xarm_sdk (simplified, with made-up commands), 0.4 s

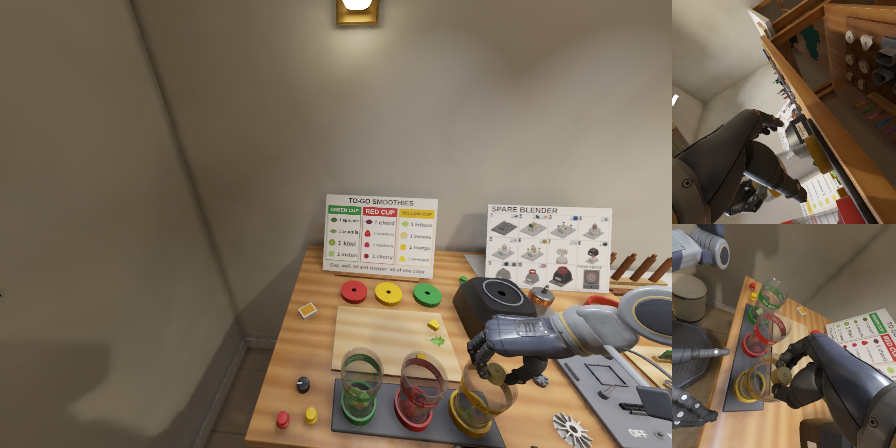R 365 -261 178, -1 0 -100, 37 93 -1, 23, tips 15 27 124, 24 65 126, 6 66 125, -10 41 62, -22 40 56. L 281 -256 66, 98 1 -18, -1 100 0, 96, tips 15 12 123, 21 -106 124, 4 -106 125, -13 -107 122, -27 -102 104. Base. Camera 122 6 615, 86 8 -50, 9 -100 0
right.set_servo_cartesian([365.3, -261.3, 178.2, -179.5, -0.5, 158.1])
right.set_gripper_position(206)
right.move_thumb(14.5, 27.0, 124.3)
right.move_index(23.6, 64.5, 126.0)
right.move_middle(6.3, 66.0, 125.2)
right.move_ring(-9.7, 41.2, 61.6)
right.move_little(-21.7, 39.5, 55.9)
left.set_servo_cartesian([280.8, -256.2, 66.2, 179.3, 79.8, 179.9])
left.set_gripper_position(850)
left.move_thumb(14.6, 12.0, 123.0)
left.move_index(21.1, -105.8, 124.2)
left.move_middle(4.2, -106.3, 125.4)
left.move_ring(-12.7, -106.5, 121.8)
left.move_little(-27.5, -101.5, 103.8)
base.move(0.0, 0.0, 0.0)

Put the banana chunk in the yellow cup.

right.set_servo_cartesian([366.3, -261.0, 179.8, -179.5, -0.5, 158.1])
right.set_gripper_position(224)
right.move_thumb(14.4, 25.3, 124.3)
right.move_index(23.7, 66.4, 126.0)
right.move_middle(6.3, 67.5, 125.2)
left.set_servo_cartesian([280.5, -256.4, 66.0, 179.1, 79.8, 179.7])
left.move_thumb(14.7, 11.7, 123.3)
left.move_index(20.7, -105.6, 124.0)
left.move_middle(4.2, -106.2, 125.3)
left.move_ring(-12.8, -106.6, 121.7)
left.move_little(-28.1, -104.5, 101.9)
